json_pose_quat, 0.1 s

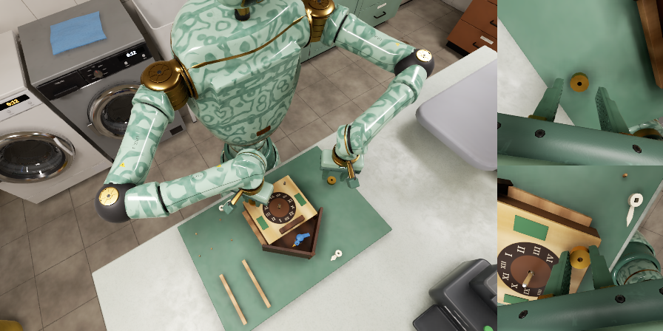R 371 -177 88, 0 0 -100, -83 -56 0, 25. L 430 86 62, 0 -1 -100, -64 -77 0, 45. Base. Camera 616 -284 808, -43 19 -88, 52 85 -7
{"right": {"position": [0.371, -0.177, 0.088], "rotation": [0.001, 0.884, -0.468, 0.000], "gripper": 0.025}, "left": {"position": [0.430, 0.086, 0.062], "rotation": [0.002, 0.940, -0.340, 0.003], "gripper": 0.045}, "base": [0.000, 0.000, 0.000]}

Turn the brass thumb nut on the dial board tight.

{"right": {"position": [0.370, -0.177, 0.088], "rotation": [0.001, 0.735, -0.678, -0.001], "gripper": 0.000}}
